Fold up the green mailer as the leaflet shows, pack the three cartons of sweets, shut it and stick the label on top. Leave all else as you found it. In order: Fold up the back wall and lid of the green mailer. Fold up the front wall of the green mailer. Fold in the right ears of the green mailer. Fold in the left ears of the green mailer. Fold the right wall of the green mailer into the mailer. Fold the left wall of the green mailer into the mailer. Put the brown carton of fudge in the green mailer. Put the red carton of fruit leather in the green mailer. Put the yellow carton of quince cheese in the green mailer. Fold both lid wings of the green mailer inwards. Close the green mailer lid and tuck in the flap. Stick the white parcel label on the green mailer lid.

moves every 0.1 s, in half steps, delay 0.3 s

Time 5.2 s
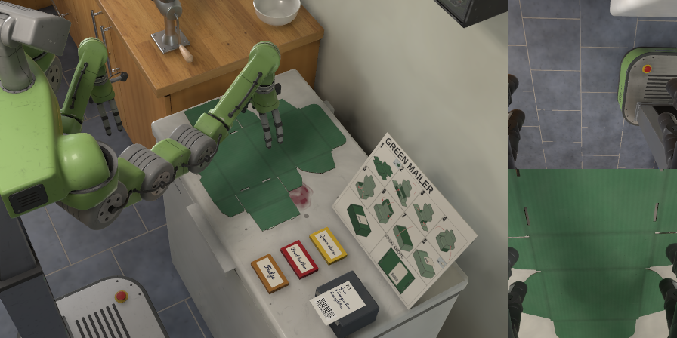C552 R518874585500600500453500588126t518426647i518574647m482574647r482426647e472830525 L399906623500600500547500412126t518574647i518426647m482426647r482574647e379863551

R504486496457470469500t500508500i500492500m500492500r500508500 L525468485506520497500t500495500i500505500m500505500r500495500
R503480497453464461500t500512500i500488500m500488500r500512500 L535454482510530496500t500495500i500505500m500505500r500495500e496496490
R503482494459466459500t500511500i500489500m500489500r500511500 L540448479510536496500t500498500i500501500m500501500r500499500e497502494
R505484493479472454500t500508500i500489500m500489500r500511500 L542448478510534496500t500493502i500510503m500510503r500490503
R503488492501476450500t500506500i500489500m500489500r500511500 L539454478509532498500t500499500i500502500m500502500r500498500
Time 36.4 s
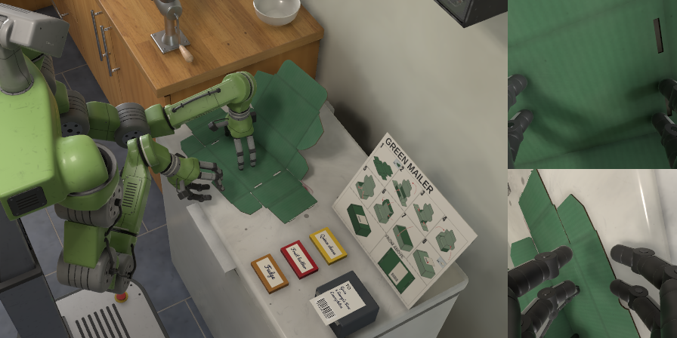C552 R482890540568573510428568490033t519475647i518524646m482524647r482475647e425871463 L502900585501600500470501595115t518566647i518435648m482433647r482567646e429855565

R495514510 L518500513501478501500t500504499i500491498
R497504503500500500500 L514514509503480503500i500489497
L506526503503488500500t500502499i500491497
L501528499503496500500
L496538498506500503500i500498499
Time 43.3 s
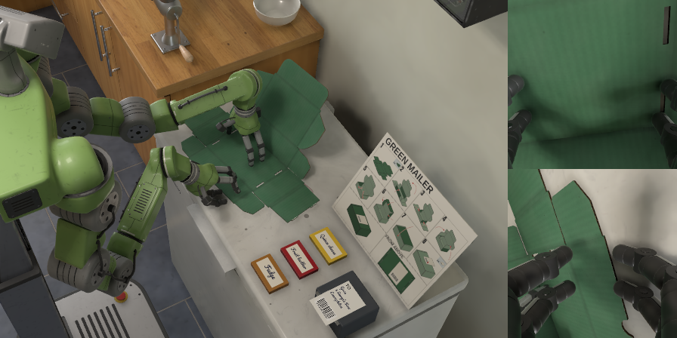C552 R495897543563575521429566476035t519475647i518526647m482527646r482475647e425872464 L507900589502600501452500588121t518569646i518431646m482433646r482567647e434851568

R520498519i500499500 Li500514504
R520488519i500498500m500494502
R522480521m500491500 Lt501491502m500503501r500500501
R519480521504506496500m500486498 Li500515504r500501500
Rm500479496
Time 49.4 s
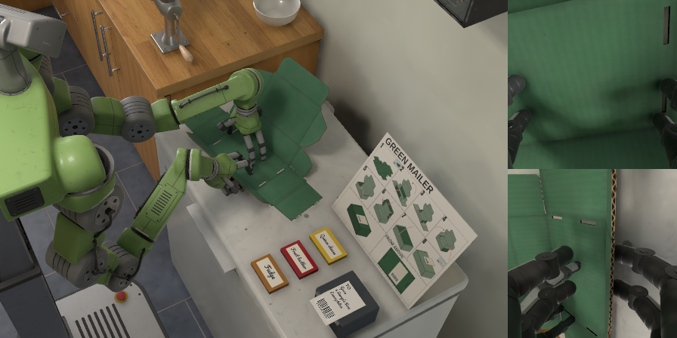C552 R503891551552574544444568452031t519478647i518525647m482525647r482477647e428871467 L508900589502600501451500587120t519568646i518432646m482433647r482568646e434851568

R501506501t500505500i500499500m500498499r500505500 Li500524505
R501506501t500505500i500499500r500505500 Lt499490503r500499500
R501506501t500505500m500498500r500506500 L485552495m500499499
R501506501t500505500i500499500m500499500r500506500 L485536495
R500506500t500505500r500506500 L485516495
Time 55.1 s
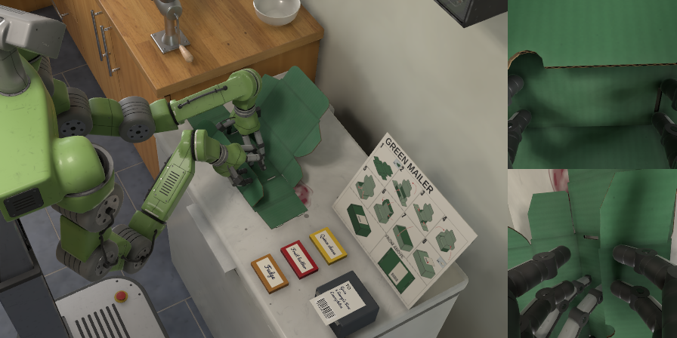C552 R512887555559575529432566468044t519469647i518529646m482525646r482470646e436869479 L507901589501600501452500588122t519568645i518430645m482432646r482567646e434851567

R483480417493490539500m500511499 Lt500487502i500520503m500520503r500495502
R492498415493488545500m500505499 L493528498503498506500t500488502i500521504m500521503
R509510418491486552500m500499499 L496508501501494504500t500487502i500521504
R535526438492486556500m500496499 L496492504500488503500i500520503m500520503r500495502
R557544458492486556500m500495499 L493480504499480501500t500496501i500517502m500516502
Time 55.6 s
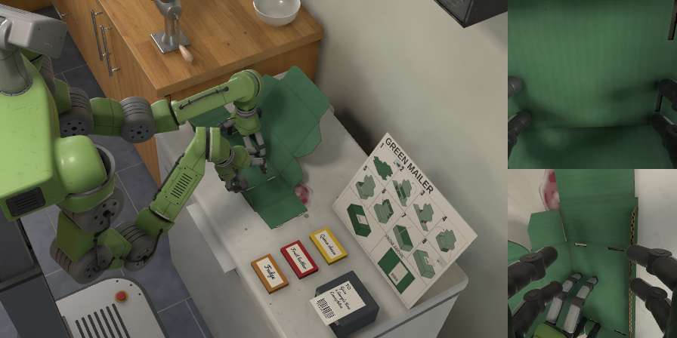C552 R508877538534589530419544461060t519462647i518538646m482547648r482462646e439862476 L507901588501600502453499588118t519565645i518431643m482434643r482566645e434850567

R552556477493488545500m500495500 L486478499499470499500t500509500i500513501m500513501e492502500
R530562488498492527500m500495500e543482512 L476486495501462499500i500505500m500505500e483512496
R511562498500496511500m500495500 L470496495500458500500i500505500m500505500
R503554503 L473496495500456500500t500499500i500501500m500502500r500499500
R498538504 L479500498501456501500t500481501i500517498m500517498r500482502
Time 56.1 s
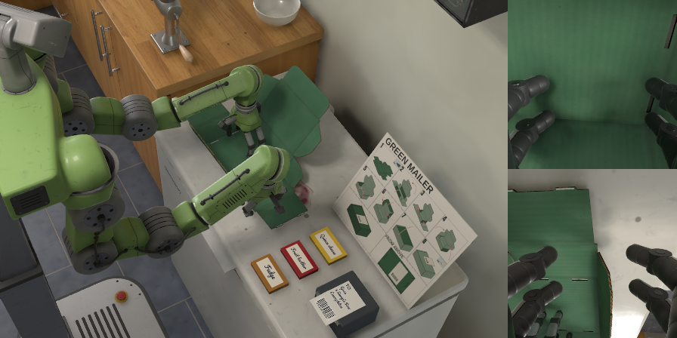C552 R518889526487596525414502448060t519462647i518538646m482542646r482462646e459850479 L505898589500600500437500577087t519559647i518457647m482459647r482561647e432851567

L487502501499456501500t500489500i500503500m500501500r500498500
L491502502499456501500t500489499r500496499
L493502501500456500500t500491500r500496499
L493500501500454500500t500489500i500498500r500491499
L493498501500454500500t500496500r500489500
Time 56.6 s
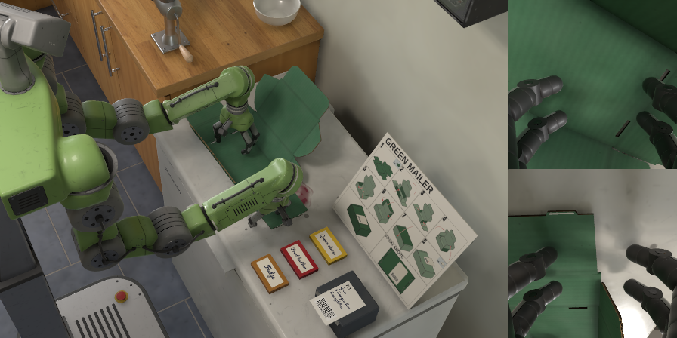C552 R519898526484596525415499448060t519462647i518538646m482538646r482462646e460853480 L500897588500600500411500545068t519550647i518466646m482467646r482553648e428851566

L493500501500456500500t500496500r500489500
L496500501500456500500t500490499i500514498m500514498r500487499
L494500503500456500500t500499500i500499500m500499500r500499500
L494500503500456500500t500501500i500498500m500498500r500499500
R499500499 L496502501500456500500i500493501m500493501
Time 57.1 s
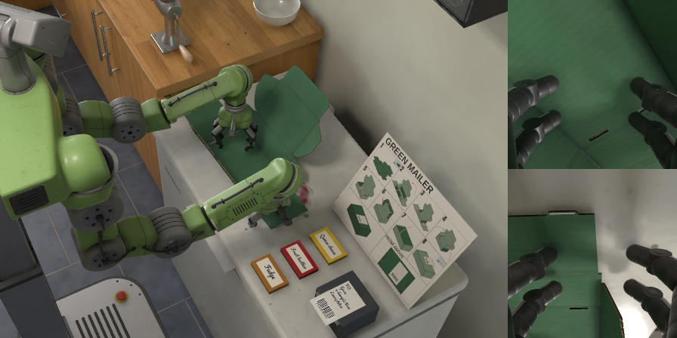C552 R519898526484596525415500448060t519462647i518538646m482538646r482462646e459853480 L499898589500600500400500504061t519539647i518463647m482462647r482541647e427850566

Re503498500 L496500501500456500500e501502501
L496502501500458500500
L496506501500462500500
L496512501500474500500
L496520501
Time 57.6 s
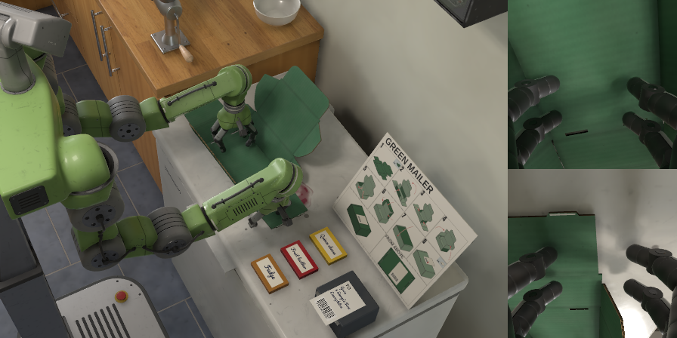C552 R519898526484596525415500448060t519462647i518538646m482538646r482462646e459853480 L498898589500600500407500462060t519538647i518462647m482462647r482538647e426849566

L496526498500498500500
L496532498500500500500m500499500
L496534498
Li500498500r500499501
L496534498
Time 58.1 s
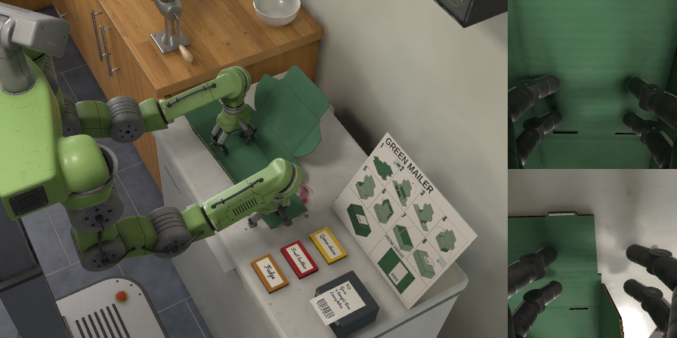C552 R519898526485596525415500448060t519462647i518538646m482538646r482462646e459852480 L498900590501600501415501448059t519538647i518463646m482463646r482539646e426850566

Lm500498501r500499502
Li500497501
Lm500497501r500498502
R500500503
R499498501 Li500496501
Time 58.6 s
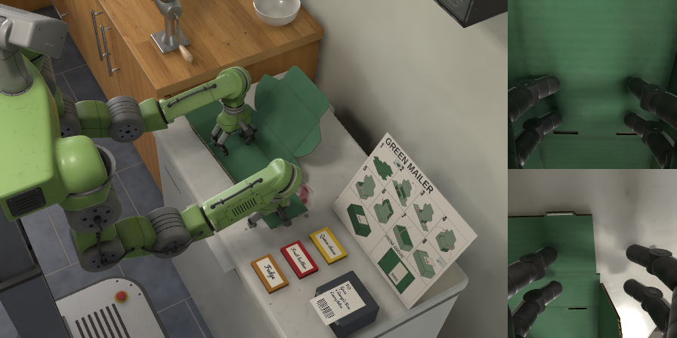C552 R519898526485596525415500448060t519462647i518538646m482538646r482462646e460853480 L499900590500600501415500448059t519539646i518463646m482463646r482539646e426849567

R499498501 Lt499499501i500496502
Lm500496502r500497503
Li500495502
hold
R500502508 Lm500495501
R490502528 Li500495501
R490500545
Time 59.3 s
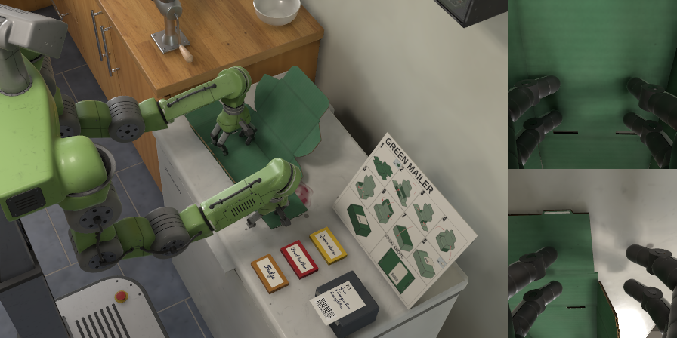C552 R518898526485596525415500448060t519462647i518538646m482538646r482462646e459852480 L498900590500600501415500448059t518538647i518463647m482463647r482539647e426849567

R515500549 Li500494501
R539502548
R546502553 Lt500500499
R536502557 Lm500495500
R514500563 Lt501500499
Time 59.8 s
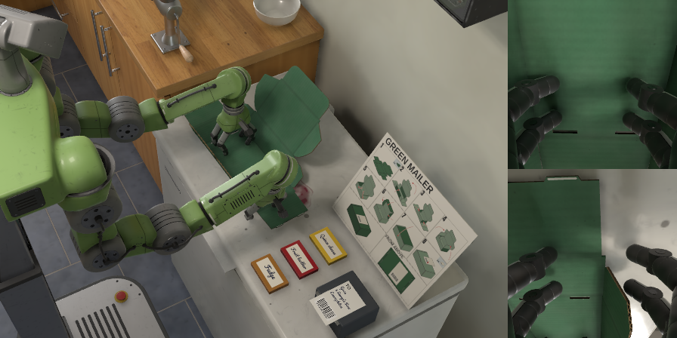C552 R519898534484596525415500447060t519462647i518538646m482538646r482462646e464851485 L498900590500600501415500448059t518537647i518463647m482463647r482538647e426849567

R495500565 Li500494501
R475502558m500498500 Lt500501500
R464502550 Li500493501
R462502535
R462502524 Li500492500m500498500r500497501
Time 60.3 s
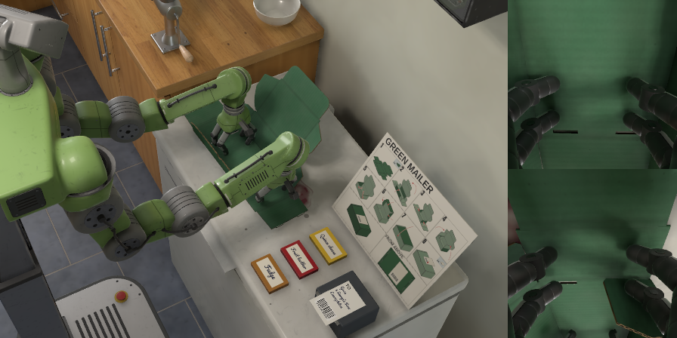C552 R523898550484596525415499447060t519462647i518538646m482539646r482462646e469847493 L498900590500600501415500448058t519537646i518463647m482460647r482539647e427849567

R468502516m500499501 Li500492500m500499500
R473502509m500500501 Li500492501
R486502505 Lm500500501
R501502501
R529502493m500502500 Li500492502m500501501
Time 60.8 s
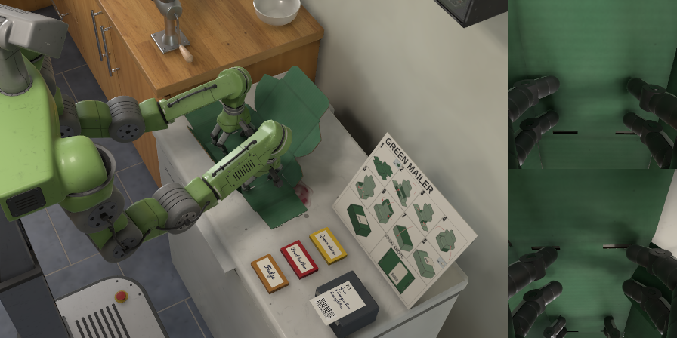C552 R513898557485596525415500448060t519462647i518538646m482536647r482462646e463849494 L498900590500600501415500448060t518538646i518462646m482460646r482539646e426849567

R553504481 Lt500500501
R565502462 Lm500502501r500496503
R567502440
R571502429
R571502435 Lm500502500
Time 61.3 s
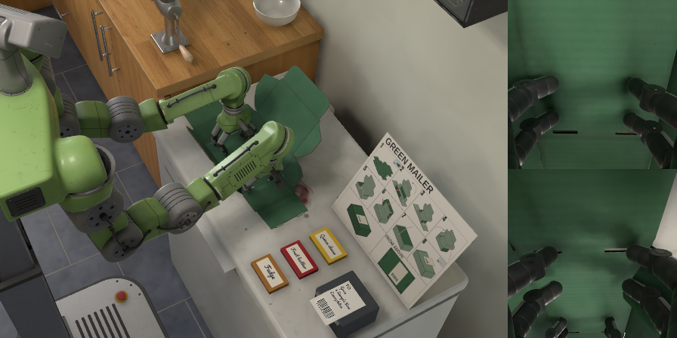C552 R519898554484596525415500447060t519462647i518538646m482537647r482462646e468847494 L498900590500600501415501448060t518538646i518463646m482460647r482539646e426850567

R576500465 Li500492501
R578502502 Lt501500500m500503500
R559500535 Lm500503500r500496502
R529500549 Lm500503500
R487500536 Lm500503500
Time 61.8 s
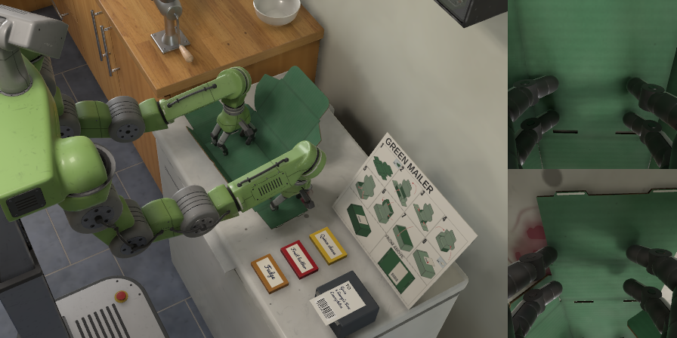C552 R538898539484595525415500447060t519462647i518538646m482538647r482462646e482841491 L498900590500600501415500448060t518538647i518462647m482460647r482538647e426849567

R454500512 Lt500500499m500503500
R440502491 Li500491501
R437502482 Lt499500500
R434504490 Li500491501r500494501
R436504507 Lm500503500
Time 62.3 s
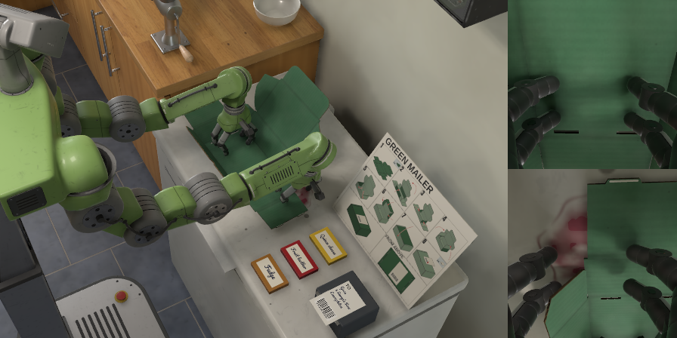C552 R538897546485596525415500448060t519462647i518538646m482538647r482461646e478843493 L499900590500600501414500448059t519538647i518463647m482462647r482539647e427849567

R445504532r500503500 Li500491501
R458502549r500504500
R472502558r500504501
R485504557
R499502550m500500499 Lm500504500
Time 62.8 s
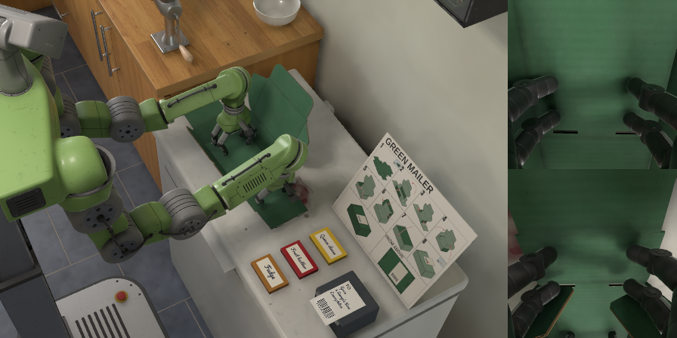C552 R522898547485596525415501448060t519462647i518538646m482538647r482461646e467848492 L498900590500600501414501448060t518538647i518462646m482461647r482538646e426849567

R510502543
R514500536r500499500 Lr500494502
R514502527m500501500r500498500
R511502515r500497500
R505494506r500496500
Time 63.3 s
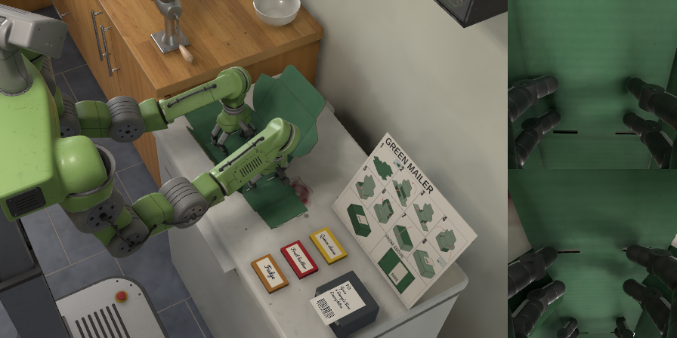C552 R520898560484596525415500447060t519462647i518538646m482537646r482465647e470845499 L498900590500600501415501448060t518538647i518462646m482461647r482539646e426849567

R501470501 Lt501500500
R499444499 Lm500504500
R500424497
R500424489496500498500r500498499
R507450466485500492500
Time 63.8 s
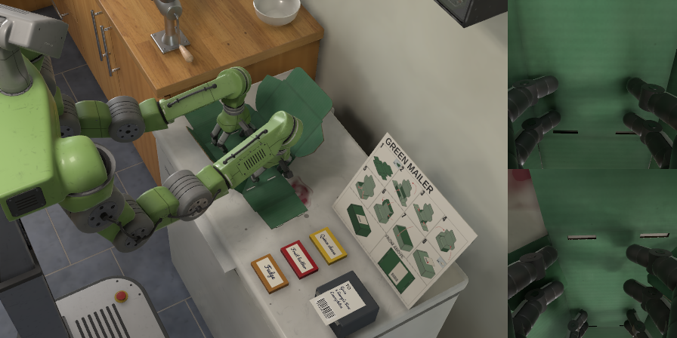C552 R521893563485596525415500448060t519462647i518538646m482538646r482463647e471841500 L498900590500600501414500448060t519538647i518462646m482462647r482539646e426849567

R514480444474500486500r500500499 L494530497m500504500
R517502433468500483500r500501500 L494514497t499500500r500493502
R515518437468500483500 L493498501496500498500
R509544459479500489500 L482490522489500491500i500494501m500501500
R501564480489500494500 L468484545481500485500i500501500m500498500r500498500
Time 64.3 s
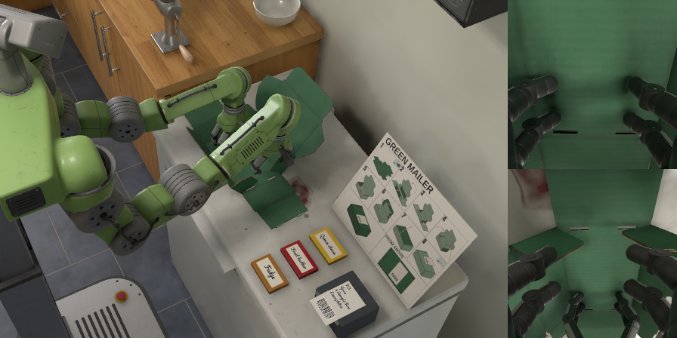C552 R523880553493599513415501448060t519462647i518538646m482538646r482461646e468837499 L498900590500600501415500448061t519538647i518461647m482463647r482537647e426849566

R495572491e494546497 L452486563477500483500i500506499m500497500r500504499e479500522
R493570495e497526500 L442494576475500485500i500507499r500505498e463506545
R497556497500500500500 L432500579481500488500r500505499e463510542
R499540499 L428500578486500491500
R499532499 L421504559490502495500
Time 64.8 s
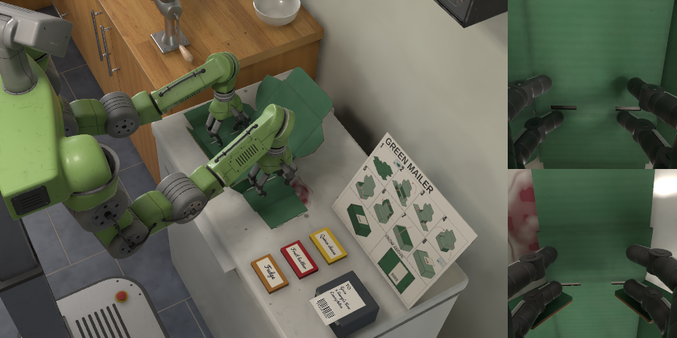C552 R525895545499600500415499448060t519462647i518538646m482538646r482462646e466845497 L491898600509599486415500448064t518538647i518458647m482463647r482534648e417851574

R497530497r500499501 L419502536494500497500i500501500
R496532496i500499501 L430504504497500500500
Rm500498501 L451502482
Ri500499502m500498502r500498502 L477502483
hold
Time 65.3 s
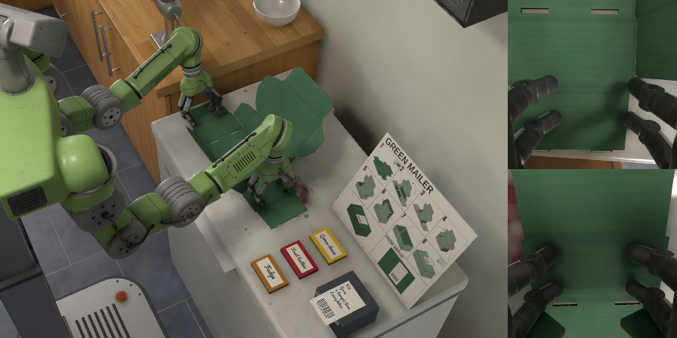C552 R525900545500600500415500448061t519463646i518539646m482540646r482463646e466846497 L472897615516596475415501448061t518538647i518461647m482463647r482538647e408852578

Ri500498502m500497502r500497502
L504502499
hold
R496534496m500496501r500496501
Rr500495501
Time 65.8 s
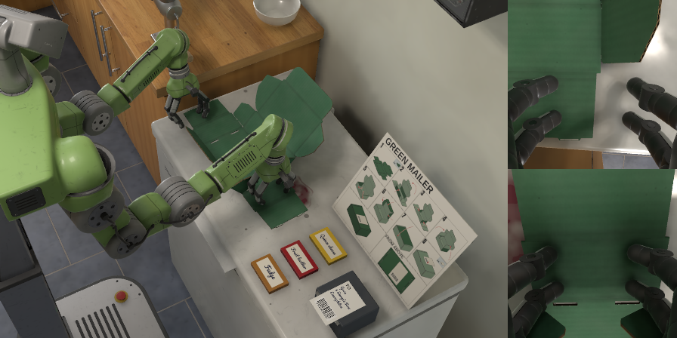C552 R525900546500600500415500448061t519462647i518539646m482540646r482464646e466846497 L465898613516596475414500448060t518538647i518462647m482463647r482538647e403853575

L504502499
Ri500497501m500496501
Rm500495501r500494502
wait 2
Rr500493502 L509500486
Ri500496502m500494501 L517502465
L531502469
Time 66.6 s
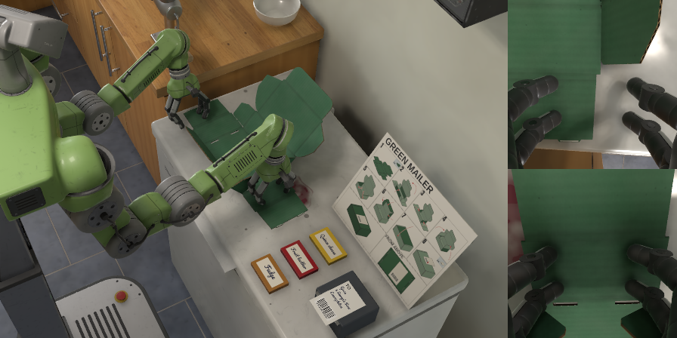C552 R525900545499600500415500448061t519462647i518539646m482539647r482464646e467846498 L465898613515596475414500448060t518538647i518462647m482463647r482538647e403853575

Rr500492501 L548502493
Ri500497501 L560502512
Rm500495500 L564502520500498500500
L563500512
Rr500492501 L564500495
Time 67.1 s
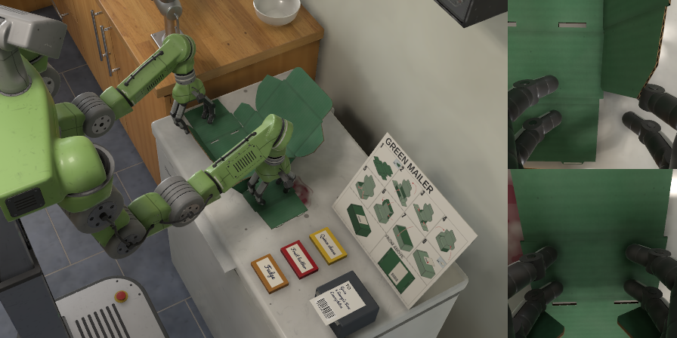C552 R525900545500600500415500448060t519462647i518537647m482538647r482462647e467846498 L473898608515596475414500448061t518538647i518462647m482463647r482538647e408852576

L558502477
L547502459t501498500
L533502450
L522502447
L510502452
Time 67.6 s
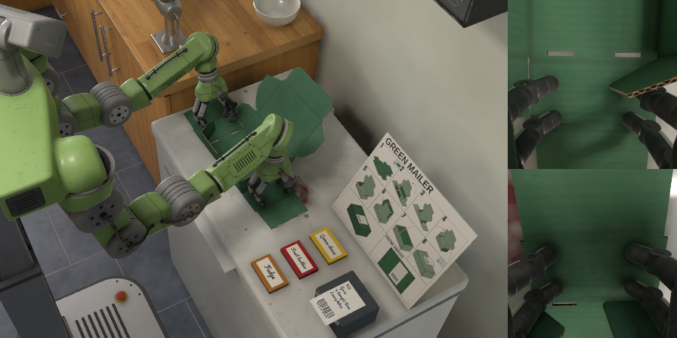C552 R525900545499600500415499448060t519462647i518538647m482538647r482463646e467846498 L488898607515596475415500448061t518539647i518462647m482463647r482538647e418849578

Rr500491502 L500502459
Rm500494500 L494502467
L493502471
R497534497 L495502483
Ri500498500r500490501 L499502493
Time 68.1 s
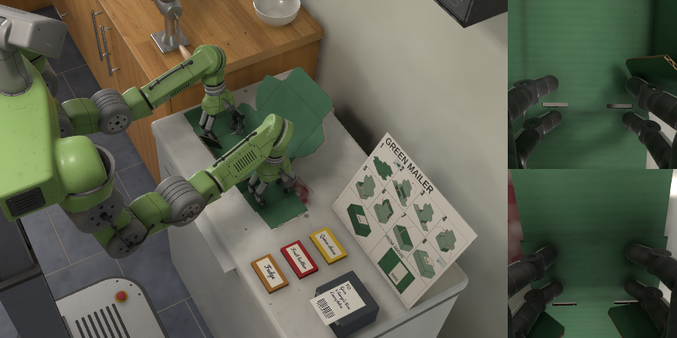C552 R525900545499600500415499448060t519462647i518538647m482538647r482463646e467846498 L491898594516596476415501448059t519537647i518462647m482463647r482538647e415851572

L508504514t499501499
L518504540t499502499
L512502566
L491502585
Ri500498501m500494500 L475502594t500500501
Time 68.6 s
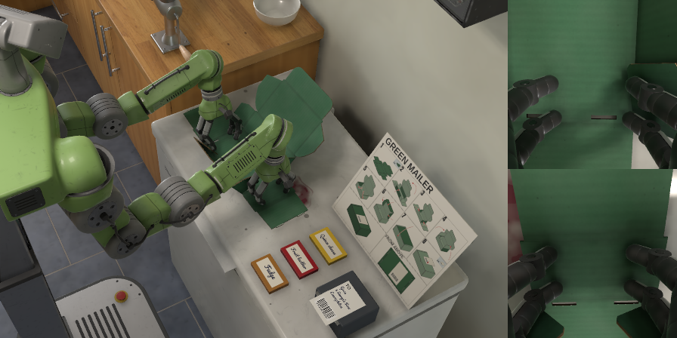C552 R525900545500600500415500448060t519462647i518538646m482538646r482462646e466846497 L490898593516596475415500448059t518537646i518462647m482463647r482538647e416850573

Rr500490502 L469502599
L489502592
Rr500489502 L524502582
Ri500498502 L552502556
L566500524
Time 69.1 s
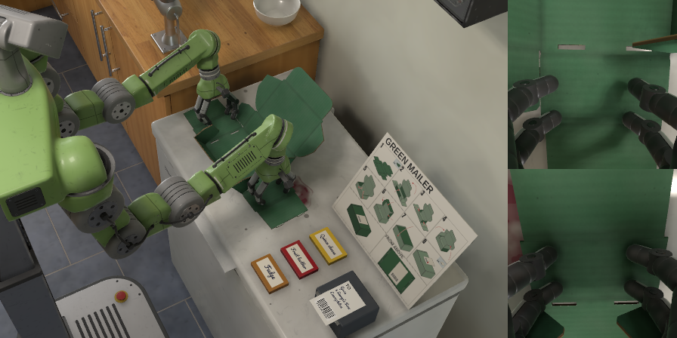C552 R525900545500600500415500448060t519462647i518538646m482538646r482462646e466846497 L485898617515595475415500448060t518538647i518462647m482463647r482538647e419846586

L547500489
Rm500494501 L510500461
L475502449
Rm500497500r500487501 L455500452
Rr500487501 L454502450
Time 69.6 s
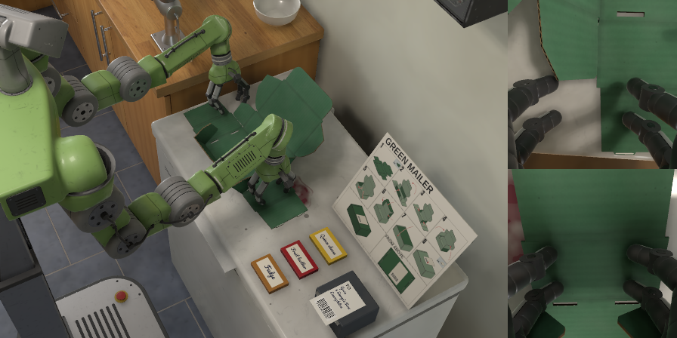C552 R525900546500600500415500448061t519462647i518539646m482536646r482464646e466846497 L496898625515596475415499448060t518538647i518462647m482462647r482538647e427841590

Ri500497501m500499500r500487501 L467504441
L490504433i500503500
Rm500500501r500487502 L515504434
Rm500501501 L533504442i500503500
Rr500486501 L544504454i500503500
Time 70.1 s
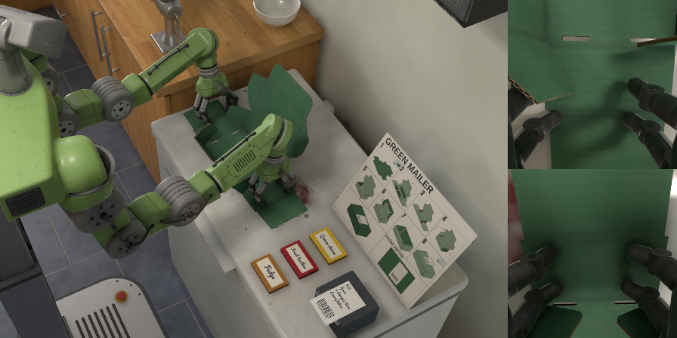C552 R525900545500600500415500448060t519462647i518538646m482535646r482463646e466846497 L485897611516596476415501447062t518538647i518460647m482462647r482538647e415848578

Rm500502501 L547502468
Rm500503501r500486501 L545502483t501500500
L541502495
Rm500504501 L538502500i500499500
Rm500505501 L527502502i500498500
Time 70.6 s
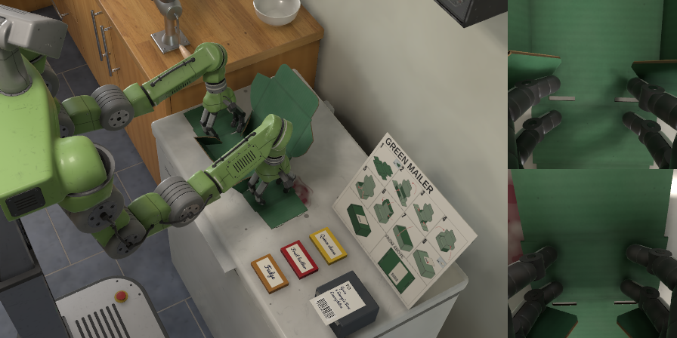C552 R525900545500600500415500448060t519462647i518538646m482535646r482462646e466846497 L494898598515596475415500447058t518538647i518464647m482462647r482538647e420847575

Rr500486501e494530497 Li500497500e511522506
Rm500506501 L504486502i500497500
L501462501i500497500m500498500
Rm500506501r500486501 L500442500i500497500
Rm500507501 L499434499
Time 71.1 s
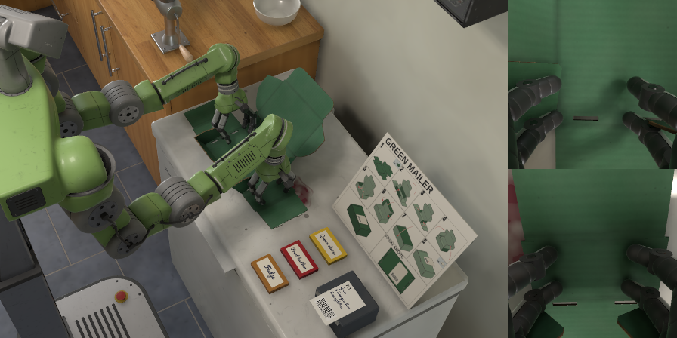C552 R525900546500600500415500448061t519462647i518539646m482535646r482462647e466848498 L500897598515596475415500448058t519538647i518464646m482463647r482538647e424845577

Ri500496501 L487440507497500500500i500498500
L472454520493500498500i500499500
Ri500495501m500508501r500486501 L458476534490502495500i500501500
Ri500495502 L446492542489502494500
L447498540487500495500
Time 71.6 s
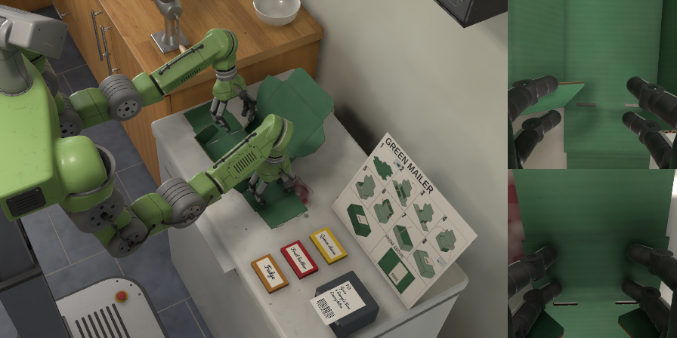C552 R525900546500600500415500448061t519462647i518539646m482536646r482462646e467848498 L498882599517595474415501447061t519538647i518461646m482462646r482538647e422838578

Rm500508501 L458500534489500497500
Ri500494501m500508501 L474502522
L491502508
hold
Rr500488501
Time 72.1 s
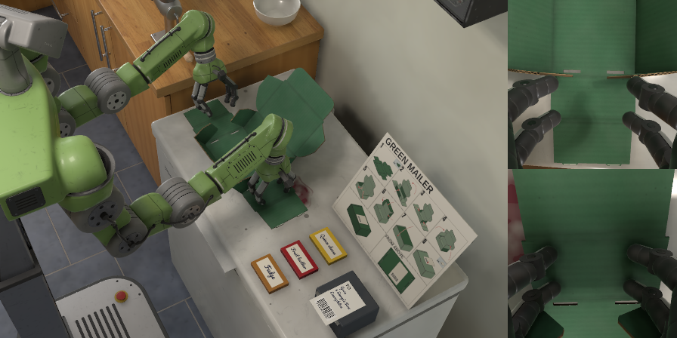C552 R525900546500600500415500448061t519462647i518539647m482538647r482461647e467848498 L485879608522591466415500448060t519538647i518462646m482462646r482538647e414838581

Rr500489501
L503502500500500500500
Ri500493501 Lt500501500i500499500r500501500
Rr500490502 Lt500512501i500488501m500489501r500512501
Lt500533498i500466498m500466498r500534498
Lt500551488i500452491m500452491r500552488
Rm500506501r500490501 Lt499547481i500449481m500449481r500550481
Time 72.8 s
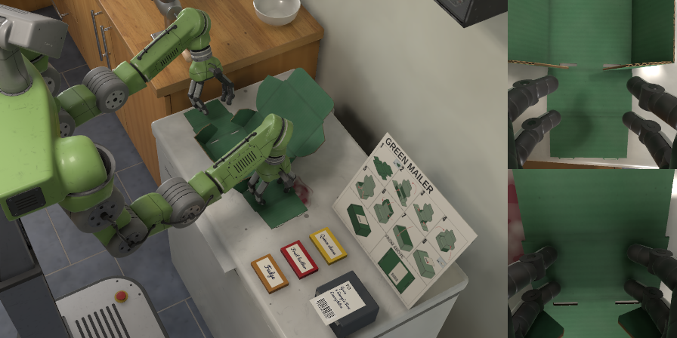C552 R525900546500600500415500448061t519462647i518539647m482538647r482460646e467848498 L484879609521591465415500448061t519539647i518461646m482461647r482539647e414838582

Lt499529484m500466483r500533483
Ri500492501r500491501 Lt500513490
Lt500509493
Lt500503496
Rm500505501r500492501 Lt500501498
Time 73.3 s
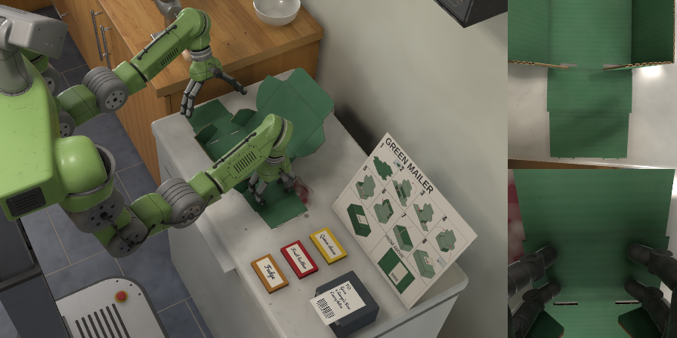C552 R525900546500600500415500448061t519462647i518539647m482539647r482461647e467848498 L484879609521591465415500448126t518593634i518401631m482401631r482599631e414838582

L500508503500502500500
Ri500491500 L488528517494508497500
L480550532490516495500
Rr500493501 L500564544486520494500
L527570544482522492500
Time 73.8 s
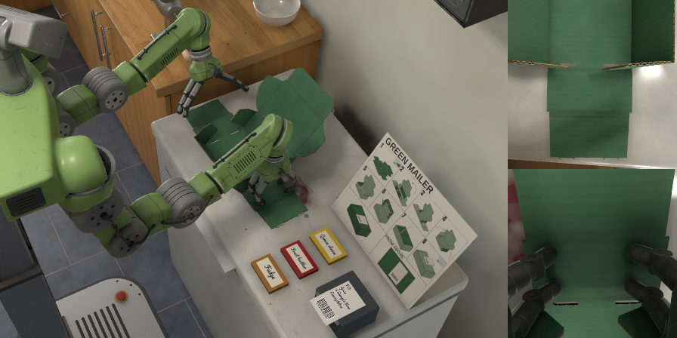C552 R525900546500600500415500448061t519462647i518539647m482539647r482461647e467848498 L483880610521591465414500449126t518601627i518398629m482398629r482602629e414839583

Rr500494501 L553564525478520491500
L564552498476514489500
Ri500491500r500494501 L556536473476506489500
Ri500490500m500504501r500494501 L540522458481502491500
Rr500494501 L520512457486498494500
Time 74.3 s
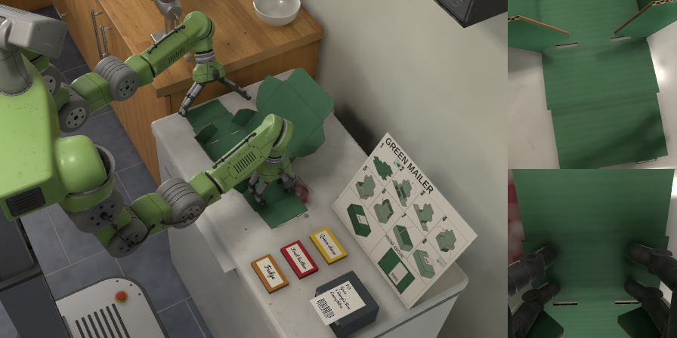C552 R525900546500600500415500448061t519462647i518539647m482539647r482461647e466848497 L488896617519581445406499466126t518601627i518398629m482398629r482602629e425837598

Ri500489500 L503508459490496495500
Rm500503501 L483506464494494497500
Ri500489500r500495501 L473502468499492499500e455544460
Re492518494 L469500469500490500500e452540457
Rm500503501 L472502466500488500500
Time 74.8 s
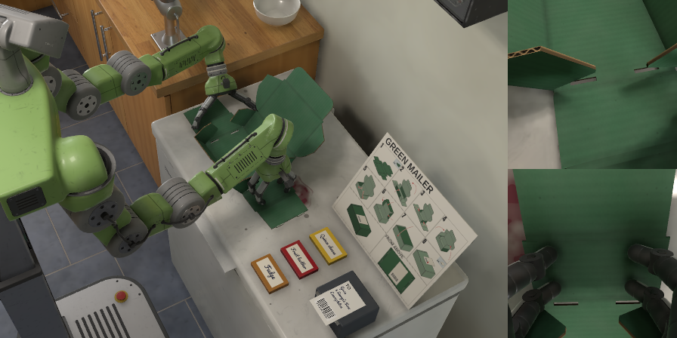C552 R525900546500600500415500448062t519462647i518539646m482539647r482461646e467848498 L494901607523571433406500467126t518601627i518398629m482398629r482602629e424841595

Ri500488500r500496501 L487502466499478501500
L503502468499472501500
Rm500503501 L506502480499482501500
Rm500503501r500497502 Li500502502
Rm500503501 Li500503502
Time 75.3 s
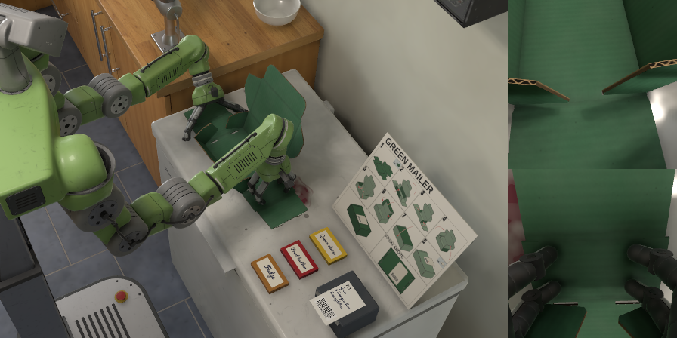C552 R525900546500600500415500448061t519462647i518539646m482539646r482460646e467848498 L487900600532571437411500455126t518601627i518396627m482398629r482602629e413849585

Rr500498502 L504504499
Ri500488500
Rr500498501 Li500502501
Rm500502501
Rr500499501
